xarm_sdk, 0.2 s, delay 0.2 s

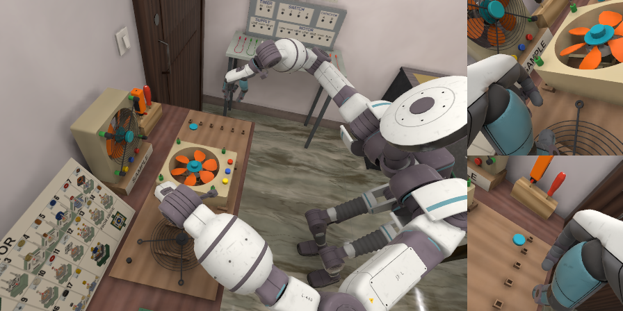R 620 -490 1017, -1 -1 -100, 94 -35 0, 13, tips 22 34 153, 23 82 154, 9 54 93. L 903 2 924, -3 -3 -100, -48 88 -1, 25, tips 24 -27 134, 25 -90 136, 8 -54 93. Base. Camera 860 443 1697, -20 -64 -74, -98 17 11
right.set_servo_cartesian([619.8, -490.2, 1016.6, -179.9, 0.4, 69.4])
right.set_gripper_position(93)
right.move_thumb(21.6, 34.4, 153.1)
right.move_index(23.0, 81.7, 154.5)
right.move_middle(8.7, 54.1, 92.7)
left.set_servo_cartesian([903.3, 2.3, 923.7, -179.3, -2.1, -151.2])
left.set_gripper_position(177)
left.move_thumb(24.1, -26.9, 133.7)
left.move_index(24.9, -90.1, 135.6)
left.move_middle(8.4, -54.0, 92.7)
base.move(0.0, 0.0, 0.0)

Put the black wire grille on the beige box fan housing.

right.set_servo_cartesian([620.0, -490.1, 1016.5, -179.8, 0.5, 69.4])
right.set_gripper_position(96)
right.move_thumb(21.8, 34.4, 153.2)
right.move_index(22.8, 81.5, 154.4)
right.move_middle(8.7, 54.1, 93.3)
left.set_servo_cartesian([887.8, 55.8, 892.9, -179.8, -0.3, -157.8])
left.set_gripper_position(168)
left.move_thumb(24.2, -26.1, 133.8)
left.move_index(25.7, -83.6, 134.6)
left.move_middle(8.4, -54.3, 92.4)
